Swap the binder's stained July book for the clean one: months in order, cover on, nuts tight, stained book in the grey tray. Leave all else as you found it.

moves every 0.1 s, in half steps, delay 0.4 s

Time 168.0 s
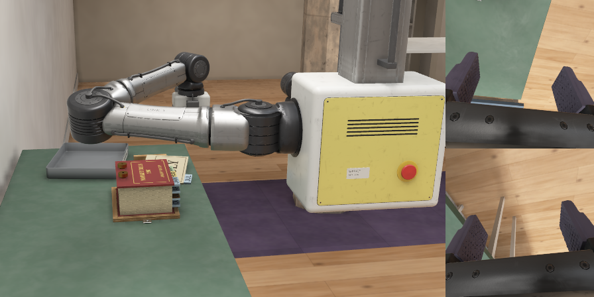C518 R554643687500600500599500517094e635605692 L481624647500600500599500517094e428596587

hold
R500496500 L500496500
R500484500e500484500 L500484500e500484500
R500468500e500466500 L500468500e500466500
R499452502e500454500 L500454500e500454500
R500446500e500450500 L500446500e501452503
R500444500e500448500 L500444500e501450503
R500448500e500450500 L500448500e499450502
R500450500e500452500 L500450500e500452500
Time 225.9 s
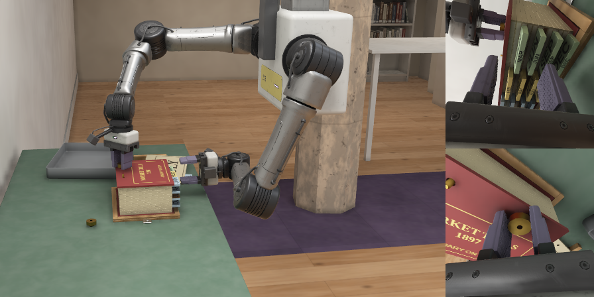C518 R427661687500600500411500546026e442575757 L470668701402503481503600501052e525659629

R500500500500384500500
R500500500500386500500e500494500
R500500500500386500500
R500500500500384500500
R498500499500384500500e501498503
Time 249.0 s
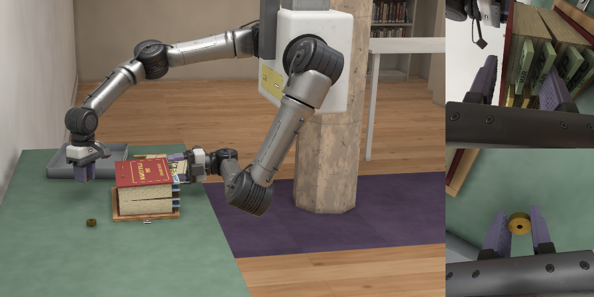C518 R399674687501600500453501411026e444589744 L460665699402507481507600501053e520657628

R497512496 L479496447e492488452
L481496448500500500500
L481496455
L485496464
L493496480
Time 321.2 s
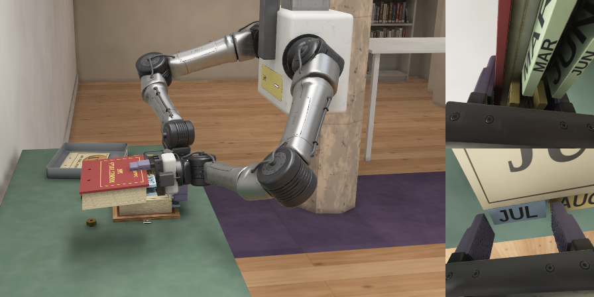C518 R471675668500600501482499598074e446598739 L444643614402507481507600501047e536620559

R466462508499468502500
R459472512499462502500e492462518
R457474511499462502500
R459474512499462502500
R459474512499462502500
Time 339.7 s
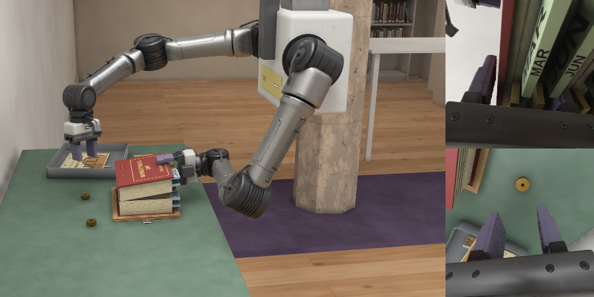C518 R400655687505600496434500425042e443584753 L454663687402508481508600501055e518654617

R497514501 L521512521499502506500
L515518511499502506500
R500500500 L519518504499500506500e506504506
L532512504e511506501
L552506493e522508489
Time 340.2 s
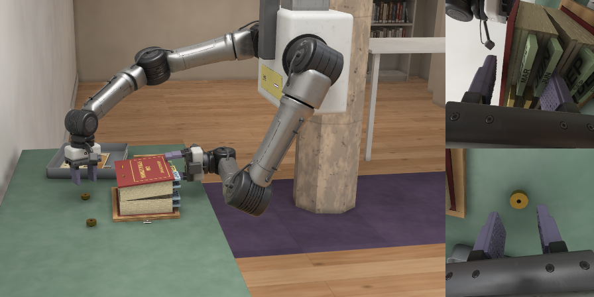C518 R398674687499600500423499436042e445595746 L459664698402504481504600501055e520656626

L568500476
L571496455
L563496441
L544494449
L527496467
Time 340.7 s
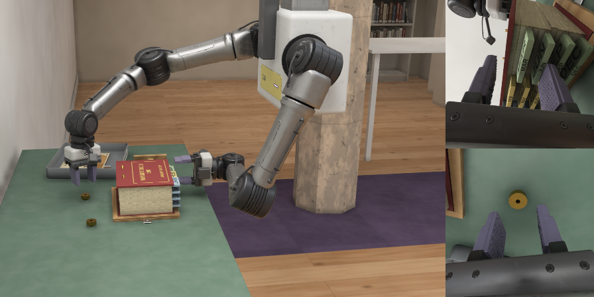C518 R398674687499600500423499436042e445595746 L467667698402501482501600500054e523658627

L512498486e517504486
hold
hold
hold
L500500500
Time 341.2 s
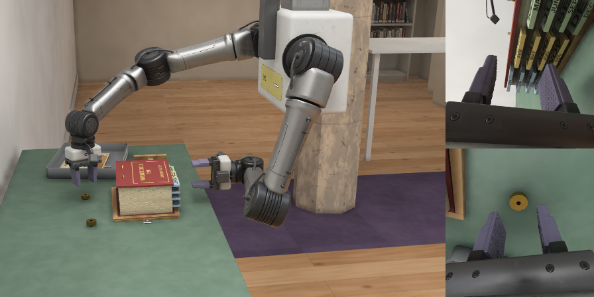C518 R399674686499600500423499436042e445595746 L480666687402501482501600500054e531659615

hold
hold
R502502501
hold
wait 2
R500512500501500498497
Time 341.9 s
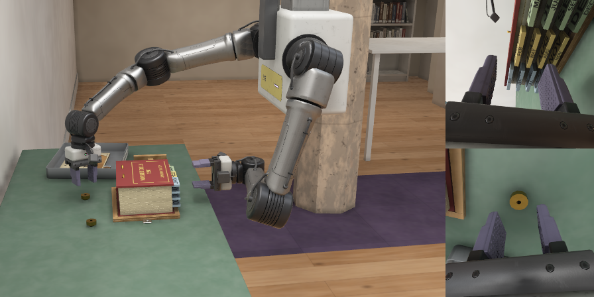C518 R398674687499600500423499436042e445595746 L480666687402501482501600500054e533659614

R500528500
R502544501499500497500
R502548501
R502544501
R500530500
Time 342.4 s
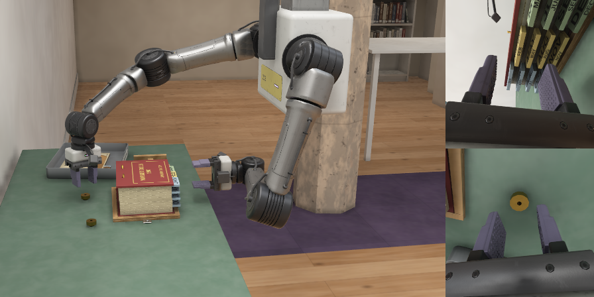C518 R399676687500600500423500436042e445596746 L480666687402501482501600500054e533659614

R497516501
hold
R500500500
hold
R500500500500500500461
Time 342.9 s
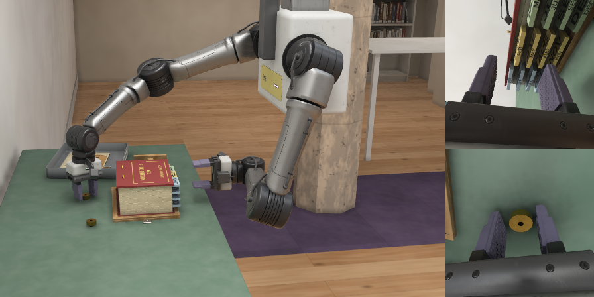C518 R399685687501600500423501436039e447603742 L480666687402501482501600500054e533659614

hold
hold
hold
hold
hold
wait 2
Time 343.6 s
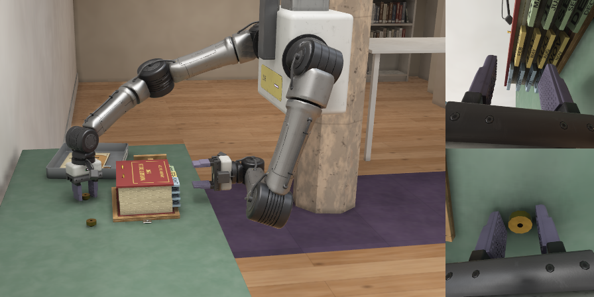C518 R399686687501600500423500436037e448604741 L480666687402501482501600500054e533659614

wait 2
R500494500500496500500
R500486500500492500500
R500472500500482500500e491474511
R499460502500474500500
R497448501500468500500
R499444502500464500500
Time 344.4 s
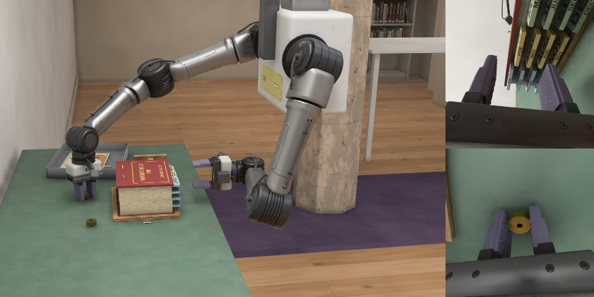C518 R399686687501600500424501435026e447603742 L480666687402501482501600500054e533659614

R501442498500462500500
R500444500500462500500
R498444499498462499500
R498442499500462500500
R500444500500464500500e492462510
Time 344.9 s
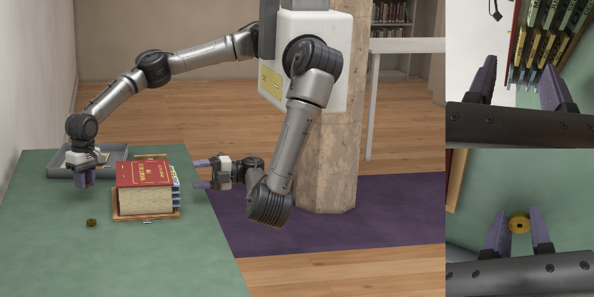C518 R399675687500600500441500419026e445596746 L480666687402501482501600500054e533659614

R503448499500462500500
R507456499500462500500
R513464501500462500500
R520472502500464500500
R525480500498462499500
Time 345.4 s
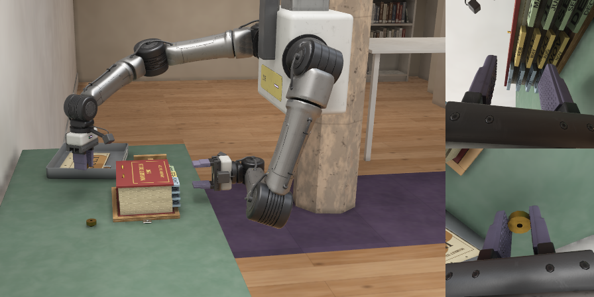C518 R399662687500600500468500405026e443587750 L480666687402501482501600500054e533659614

R531490499499462497500
R534496501500462500500e498490512
R537500500500462500500e499488513
R538500501500464500500
R538502501500464500500
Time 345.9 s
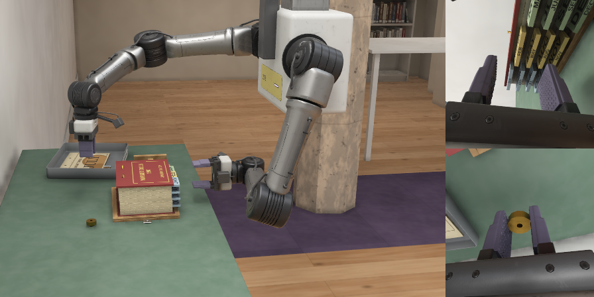C518 R403652687500600500506500400026e442582755 L480666687402501482501600500054e533659614

R538504501500462500500
R538502501500462500500
R537500500500462500500
R537500500500462500500
R537500500501464498500
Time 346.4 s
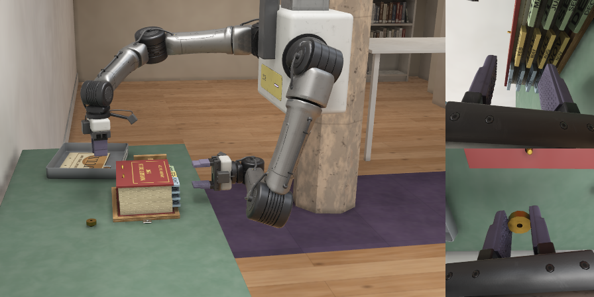C518 R412651687500600500538500408026e443580759 L480666687402501482501600500054e533659614

R535500499501466498500
R531500499500470500500e501492507
R521500500500478500500e501492507
R513500501500486500500e500494500
hold
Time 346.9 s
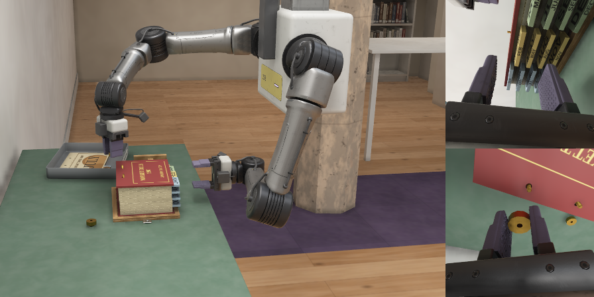C518 R422652687500600500567500426026e443579762 L480666687402501482501600500054e533659614

hold
hold
hold
R502506501
R502516501
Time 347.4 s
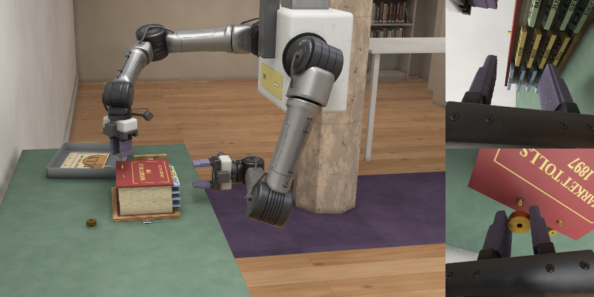C518 R427651687500600500579500439026e443578762 L480666687402501482501600500054e533658614

R502526501
R503530499
R503526499
R500520500
R498514499
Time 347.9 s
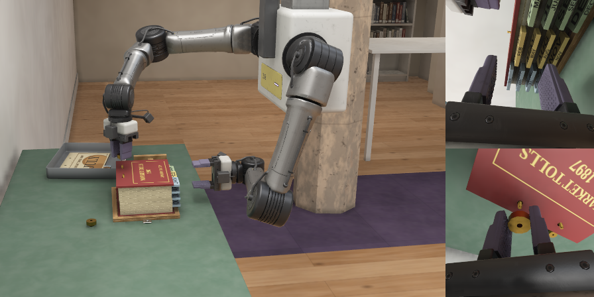C518 R427654687500600500579500439026e443579762 L480666687402501482501600500054e533658614

R500510500499506502500
R500504500499544502500
R500502500498586499500e500504504
R500502500498610499500 L500500500
R500502500500614500500
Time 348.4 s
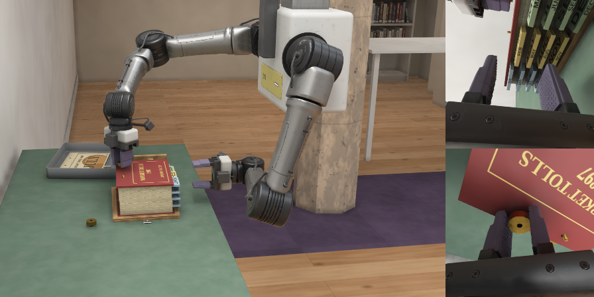C518 R427660687500600500579500439025e443583761 L480666687402501482501600500054e533658614

R500502500500614500500
R500502500498614499500e503510504
R500502500498614499500
R500502500500614500500e502508501
R500502500500614500500
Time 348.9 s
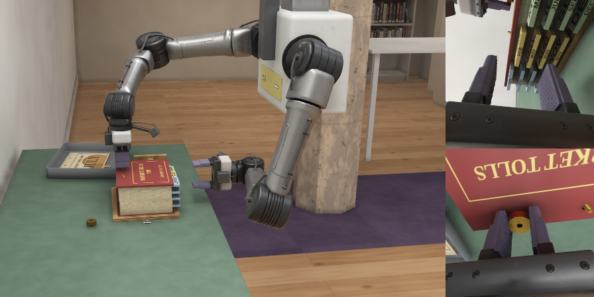C518 R427660687500600500511500401025e443584762 L480666687402501482501600500054e532660614

R500502500498614499500e502508505
R500502500498614499500
R500502500500614500500
R500502500500614500500e503512504
R500502500500614500500
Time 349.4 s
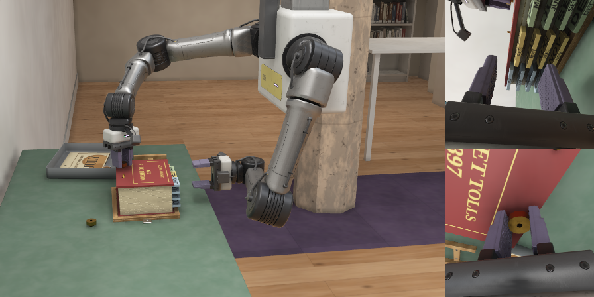C518 R427660687500600500428500431025e444587763 L480666687402501482501600500054e533659614

R500502500500614500500
R500502500498614499500e503512504
R500502500498614499500
R500502500500614500500
R500502500498614499500e503514502
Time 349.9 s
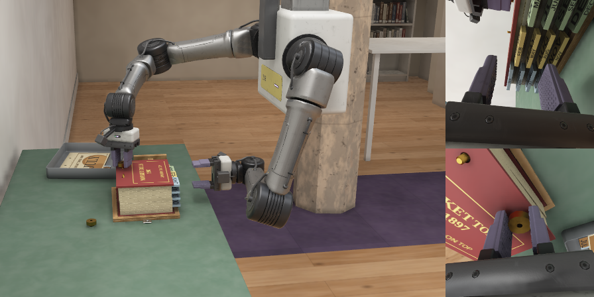C518 R427660687500600500406500535025e444590764 L480666687402501482501600500054e533659614

R500502500498614499500
R500502500499614497500
R500502500498614499500e504516505
R500502500500614500500
R500502500500614500500
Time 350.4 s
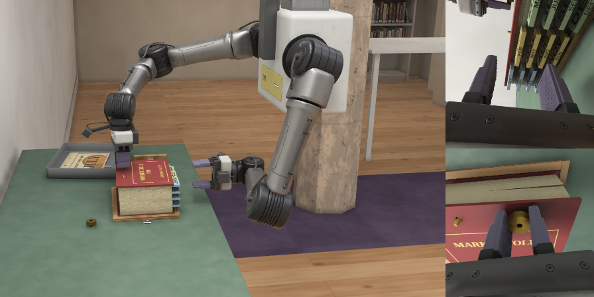C518 R428660687500600500471500596025e445593765 L480666687402501482501600500054e532659614

R500502500500616500500e505516503
R500502500500608500500
R500502500500580500500
R500502500498550499500
R502502501498532499500
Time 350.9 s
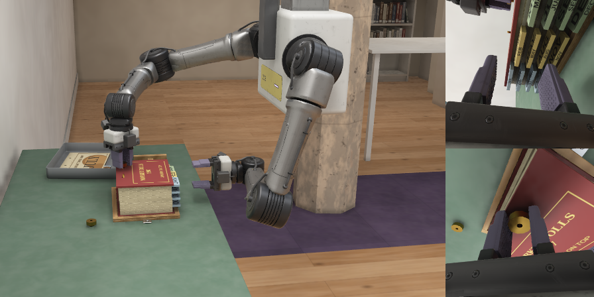C518 R428660687500600500574500567025e446597765 L480666687402501482501600500054e533659614

R502502501500528500500
R500502500500528500500e500500500
R500502500500528500500
R502502497500528500500e512532500
R501502498500526500500e530580500
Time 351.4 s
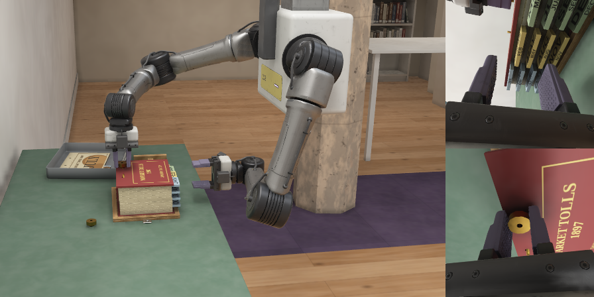C518 R427660687500600500598500517025e447600766 L480666687402501482501600500054e533659614

R502502501498516499500e530574500
hold
hold
hold
R502502501500500500510
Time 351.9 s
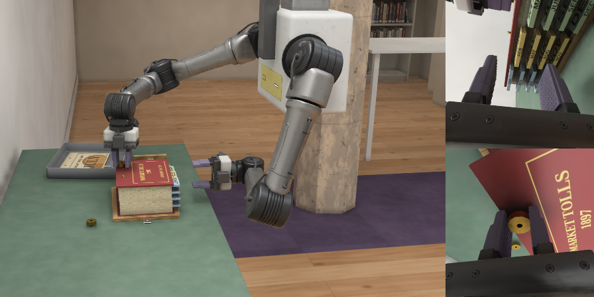C518 R427660687500600500600500493025e450607765 L480666687402501482501600500054e533659614

R502502501500500500508
hold
hold
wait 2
R498500499500488500500 L499500497500500500488
R498500499500450500500 L499498486501500498500
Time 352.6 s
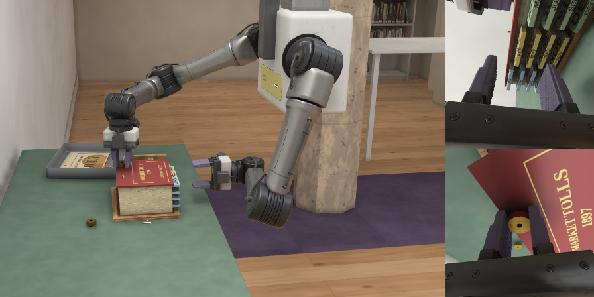C518 R427660687500600500600500492025e452611765 L480666687402501482501600500054e533659614

R500500500500410500500 L500498468501498494500
R500498500500390500500 L500496438503498490500
R500500500500386500500e488472500 L500494413504498484500e515476419
R499500497500384500500 L499492394505498482500e517466404
R498500499500384500500 L496492388506496481500e520458399
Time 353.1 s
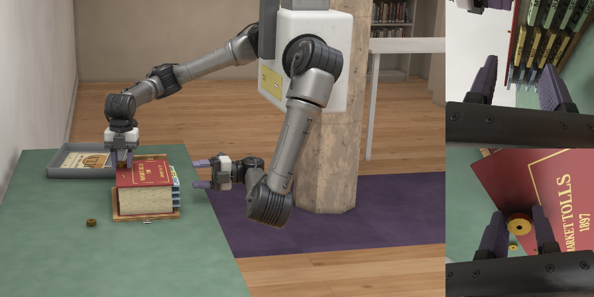C518 R428660687500600500600500506033e451611766 L480666686402502482502600501048e533659613

R500500500500386500500 L492492388507496479500e522450400
R500498500500386500500 L484492393509496475500e517442404
R500500500500386500500 L466494396511494472500e507438414
R497500501500386500500 L449496407511494467500
R499500502500384500500 L432498425513494464500
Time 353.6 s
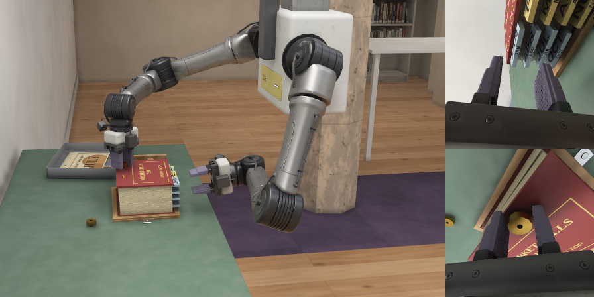C518 R427660687500600500547500588033e449605766 L480664664403516480515599505042e537652592

R499500502500384500500 L422500443514494462500
R499498502500386500500e494480499 L413502458514494462500
R500500500500386500500 L408502467512494463500
R500498500500386500500 L407502473513494461500e433466501
R500500500500386500500 L407502473514494462500e433464506
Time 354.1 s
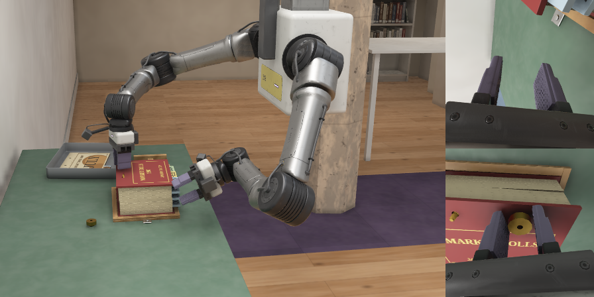C518 R427660687500600500449500586033e447600766 L470663639412543479540590515042e538637572

R500500500500384500500 L408502472514494462500
R500500500499384502500 L410502473514494462500
R500500500499386502500e495482497 L409502474513494461500
R500500500500386500500 L412502476512494463500
R498498499500386500500 L416504485513494464500
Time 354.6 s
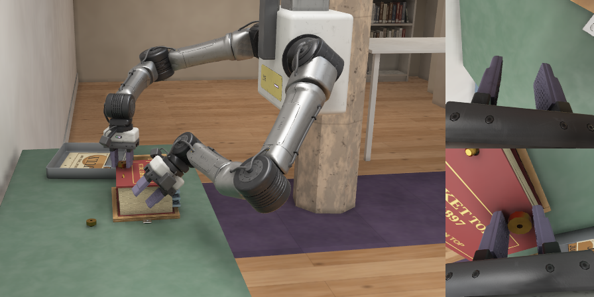C518 R427660687500600500400500501033e446596765 L446663629433572481566570528042e523628570

R500500500500386500500 L426508498514494462500
R502500501500386500500e497482498 L440516521514494462500
R501500503500384500500 L453522543513494464500
R500500500500384500500 L474530563511494467500
R500502500500386500500 L488532571509494471500
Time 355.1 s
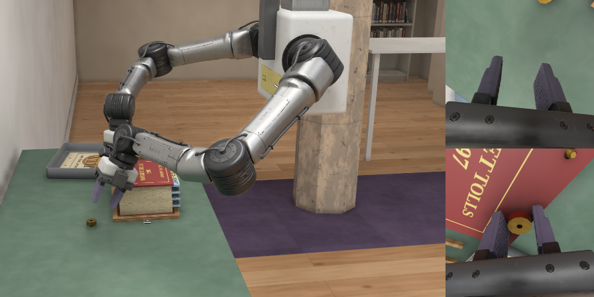C518 R427660687500600500447500415033e445592764 L422664623461591488583540539042e505621578

R502500501500388500500e497488496 L496526560507496479500
R500500500499400502467 L499514538504498489500
R499498497497436501500 L500506516500500496500
R501502498498472499500
hold
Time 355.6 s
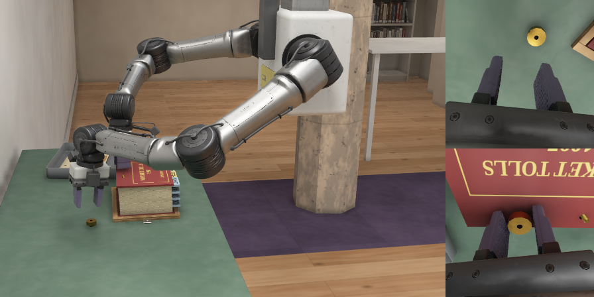C518 R427660687500600500546500411033e444589763 L412670635492600498589508546042e488619599

hold
hold
hold
hold
R500500500500546500500
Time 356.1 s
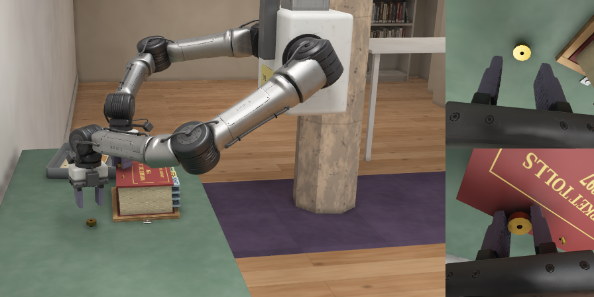C518 R427660687500600499583499444027e444588763 L412672640498600499589502546042e486619604

R500500500501592498500e500502500
R500500500501614498500
R500500500501614498500 L500500500
R500500500500614500500
R500500500500614500500
R500500500501616498500e503512502
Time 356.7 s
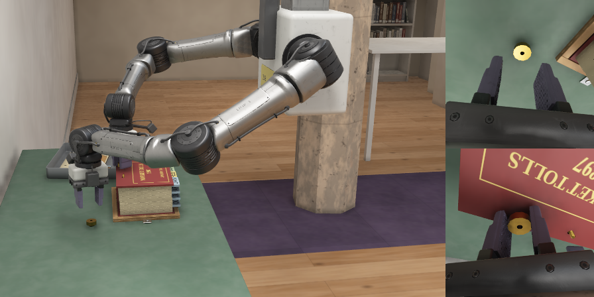C518 R427660687500600499561499421026e444588763 L412672640498600499589502546042e486619604

R500500500501616498500
R500500500500614500500
R500500500500614500500e503510504
R500500500501614498500
R500500500501614498500
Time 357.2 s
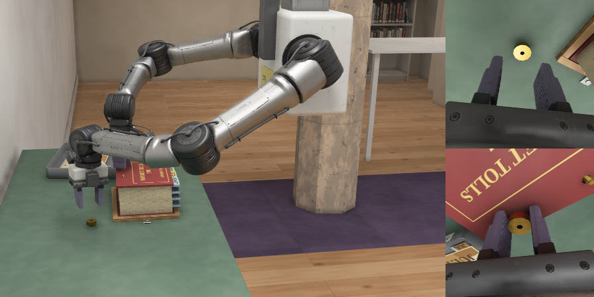C518 R427660687500600499464500407026e445592764 L412672640498600499589502546042e486619604

R500500500501616498500
R500500500501616498500e503512502
R500500500501616498500 L500500500
R500500500500614500500
R500500500498614499500
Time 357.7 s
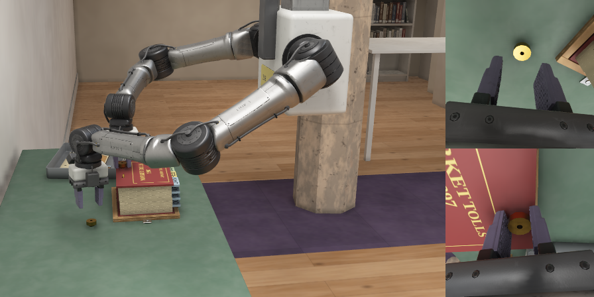C518 R427660687500600500402500482026e446595765 L412672640498600499589502546042e486619604

R500500500498616499500e505516503 L500502500501500498497
R500500500498616499500 L500510500
R500500500498614499500 L502520501
R500500500498614499500e506518501 L505536498501500498500
R500500500498614499500 L505546498
